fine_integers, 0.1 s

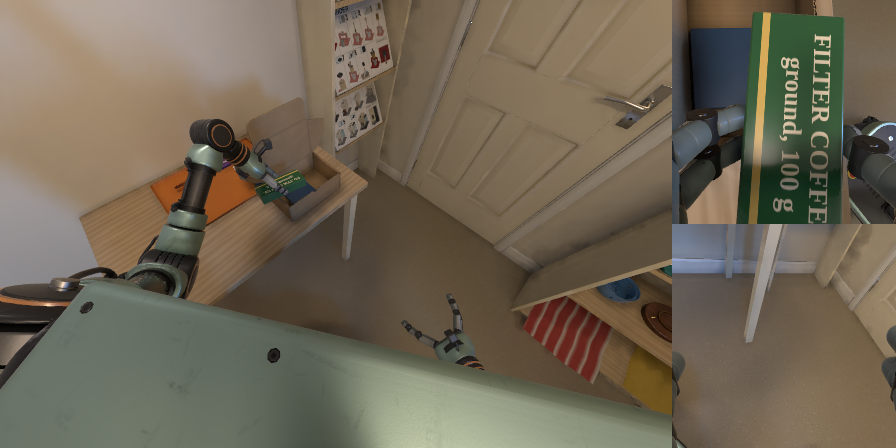R 297 -222 -1, 78 37 -50, 56 -77 31, 126, tips 0 -75 146, 12 74 147, -12 74 147. L 552 294 151, 27 -37 -89, -66 -74 11, 55, tips 0 42 145, 12 -30 147, -12 -30 147. Base. Head 12 58. Camera 119 15 685, 52 11 -85, 21 -98 0
29707,-22194,-92,-24701,-10619,-15527,12610,0,-7488,14559,1152,7362,14674,-1151,7362,14674,55177,29405,15139,26558,-9674,5608,5479,0,4160,14530,1152,-3021,14651,-1152,-3036,14655,0,0,0,2103,10120

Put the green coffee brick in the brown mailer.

29688,-22184,-75,-24683,-10617,-15548,12610,0,-7487,14559,1151,7360,14675,-1151,7360,14675,59991,27474,14237,27083,-9030,6647,3991,0,3066,14423,1151,-2155,14475,-1151,-2270,14495,16,-10,-3,2097,10120
